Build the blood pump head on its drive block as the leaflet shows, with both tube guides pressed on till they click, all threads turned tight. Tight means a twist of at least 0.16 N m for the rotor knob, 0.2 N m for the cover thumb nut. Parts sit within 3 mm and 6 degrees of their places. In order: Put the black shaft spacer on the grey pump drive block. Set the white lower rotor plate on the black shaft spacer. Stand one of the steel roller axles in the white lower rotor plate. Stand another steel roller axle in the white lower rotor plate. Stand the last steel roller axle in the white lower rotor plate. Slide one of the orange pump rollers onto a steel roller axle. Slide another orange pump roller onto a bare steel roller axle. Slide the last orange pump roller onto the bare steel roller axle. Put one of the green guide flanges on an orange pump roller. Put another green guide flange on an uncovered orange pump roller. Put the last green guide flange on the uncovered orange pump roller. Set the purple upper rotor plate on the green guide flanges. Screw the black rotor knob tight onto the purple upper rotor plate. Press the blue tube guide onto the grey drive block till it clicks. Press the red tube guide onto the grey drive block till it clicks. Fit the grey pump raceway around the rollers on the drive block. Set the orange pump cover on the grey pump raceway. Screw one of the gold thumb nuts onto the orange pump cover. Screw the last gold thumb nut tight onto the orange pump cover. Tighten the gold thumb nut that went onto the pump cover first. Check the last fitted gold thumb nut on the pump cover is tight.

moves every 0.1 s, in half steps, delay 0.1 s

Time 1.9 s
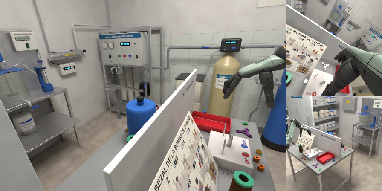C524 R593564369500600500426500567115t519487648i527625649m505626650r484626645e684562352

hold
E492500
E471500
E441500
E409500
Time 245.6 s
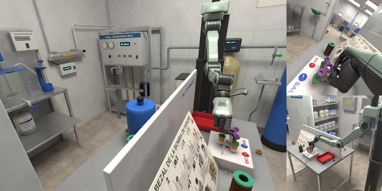C524 R591616387505599483448488415003t522540629i524569631m508554576r487552568e625568504

R498518496
R498520496
R498518496
R498512496
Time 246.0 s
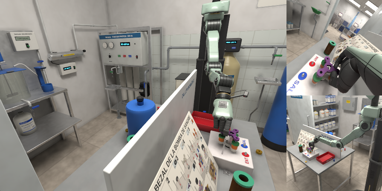C524 R591618387503599484449488415003t522540629i524569631m508554576r487552568e625568504

R499510494
R499514494
R499514494
R499512496
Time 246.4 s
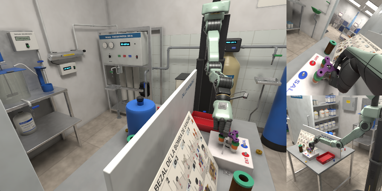C524 R591620387503599484449488415003t522540629i524569631m508554576r487552568e625568504

R499508496
hold
hold
R499510494
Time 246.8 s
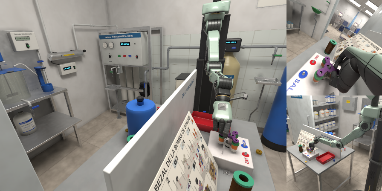C524 R591621387503599484449488415003t522540629i524569631m508554576r487552568e625568504

R499512494
R499510494
R499510496
hold
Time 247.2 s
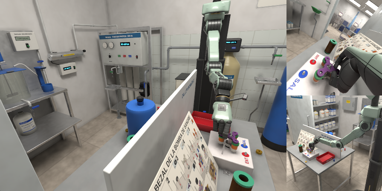C524 R591622387503599484449488415003t522540629i524569631m508554576r487552568e625568504

hold
hold
Rt501506498i501493496
Rt500502499i500497499
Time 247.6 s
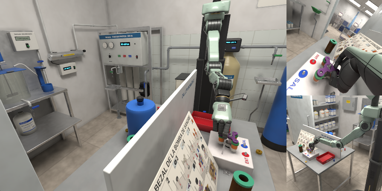C524 R591622387503599484449488415003t522540629i524569631m508554576r487552568e625568504

Rt500499500i500501500
hold
Rt500499500
Rt500499500i500501499
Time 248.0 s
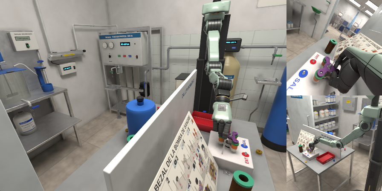C524 R591622387503599484449488415005t522539629i524571631m508554576r487552568e625568504

Rt500496500i499503499
Rt501492501i499508500m500499504r500498503
Rm500498508r500497507
Rt500493500m500499510r500497508
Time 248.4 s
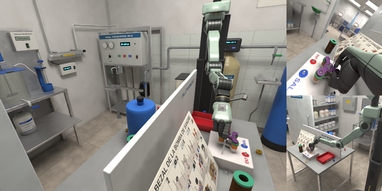C524 R591622387503599484449488415009t522536628i524575630m508553577r487552568e624568504

Rt500496500i500501500m500500508r500499507
Rt500499500m500501505r500499505
Rt500504500m500501503
Rr500500502
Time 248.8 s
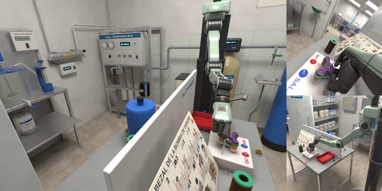C524 R591622387503599484449488415017t522530629i523579631m508552587r487549578e624568504

hold
R499502494m500500501
R501490494t500501500
R501474494
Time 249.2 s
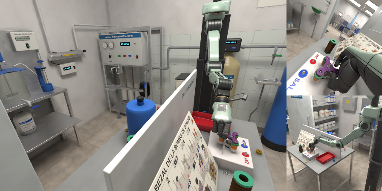C524 R591622387503599484449488415014t522533629i523579631m508553589r487549580e624568504

R501460494
R501452496
R501452496
R501458496
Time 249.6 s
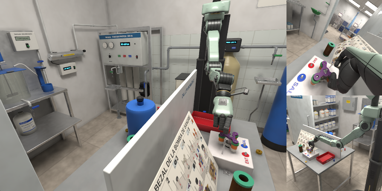C524 R591613387503599484449488415013t522534629i523579631m508553590r487549580e625568504

R503466494
R503476494
R501490496
hold
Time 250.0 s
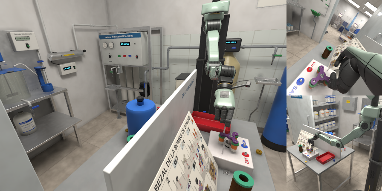C524 R591604387503599484449488415013t522534629i523579631m508553590r487549580e625567503

hold
hold
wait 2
R503504496
hold
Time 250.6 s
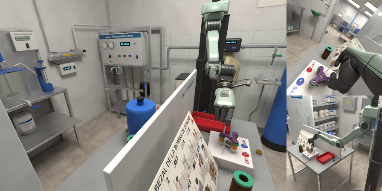C524 R591604387503599484449488415013t522534629i523579631m508553590r487549580e625567503

hold
R499506496
hold
Rt500499501i500501502m500500501
Rt500493509i499510512m499501513
Rt500475519i501528519m498515539
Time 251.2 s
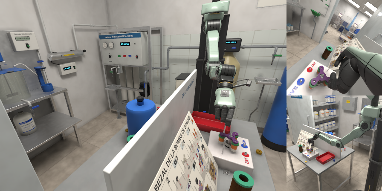C524 R592604387503599484449488415014t522534629i523580632m508553590r487549580e625567503

Rt499466518i503539515m499551555
Rt500463509i507532506m501567544
Rt498476500i507516499m502554519
Rt498488498i505505499m501528502
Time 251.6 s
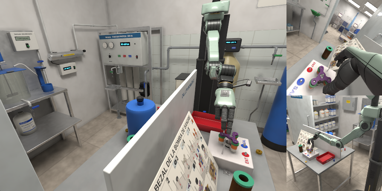C524 R592604387503599484449488415103t522494649i527623650m507609650r487549580e625567503

hold
hold
hold
hold
hold
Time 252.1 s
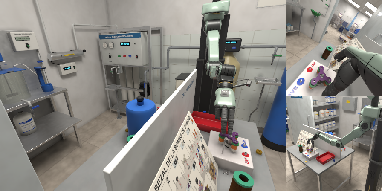C524 R592604387503599484449488415115t520487647i531625649m508625650r487549580e625567503

hold
hold
hold
hold
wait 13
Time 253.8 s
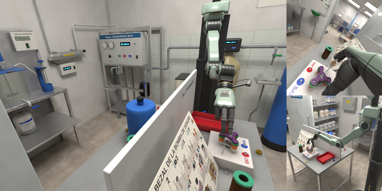C524 R591604387503599484449488415115t520487647i531625649m508625650r487549580e625567503

R498484498t500509501i500495501m500496500
R495462505500500502500t500512501i500491501m500493500
R485448522499496508500t500513501i500489500m500490500
R477444541500492512500t500511500i500490499m500490500
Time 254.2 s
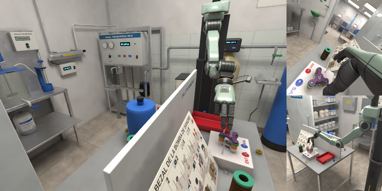C524 R590598388502599483449487415103t520497648i531617650m508620650r487549580e625567503

R475440558500490514500t499511500i500490500m500489500
R472438568500490518500t499511500i500490500m500489500
R471440572500490518500t500511500i500489500m500489500
R475440572500492518500t500511500i500489500m500489500
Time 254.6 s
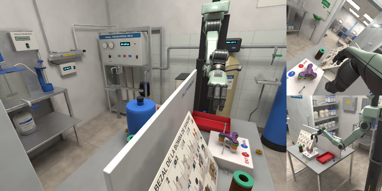C524 R584583402491598482457479412076t519510649i531604650m508606650r487549580e623573510

R475440574498494518500t500510500i500490500m500489500
R475440576496496519500t500509500i500490500m500489500
R475438574494498519500t500501500i500495500m500495500
R475436572494500519500t500502500i500495500m500495500
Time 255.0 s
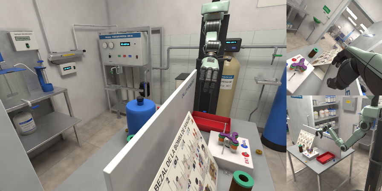C524 R577569420478595478464471411050t519522649i531591650m508592650r487549580e623578518

R471438572492502517500t500498500i500499500m501500500
R469442573492504515500t501512498i499494499m500494498r500500499
R463450575494506513500t500501500i500499500m500499500r500499500
R457462576495506509500t500504500i500498500m500498500r500499500
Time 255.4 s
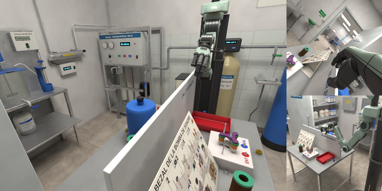C524 R569554436466589471467460414041t520527648i530586649m508588649r487549579e621582525

R447490575502504502500t500497501i501502501r500500501
R441518572509502495500i500501500
R438542564511500489500t500498500i500501500
R437560559508500483500
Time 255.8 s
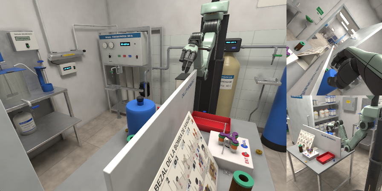C524 R557553454465590474465462415043t520525649i531587650m508588649r487548580e616584532

R440570554504500481500
R444574552500500482500
R448576549494502485500
R452578549490506485500
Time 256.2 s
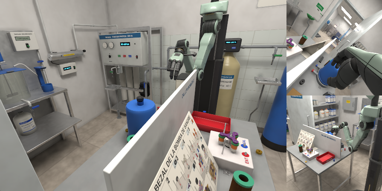C524 R544569467479594475460468414044t520524648i531587650m508588649r487548580e611586543

R457582544490508483500
R462584537488506483500
R465590525490506483500
R463596509492504485500
